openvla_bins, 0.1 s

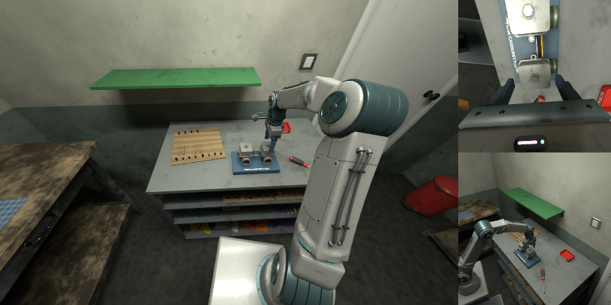R 198 -49 758, 0 70 72, -5 -72 69, 80. Camera 672, 0 -69 -72

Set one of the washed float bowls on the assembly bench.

127 132 132 128 128 128 185
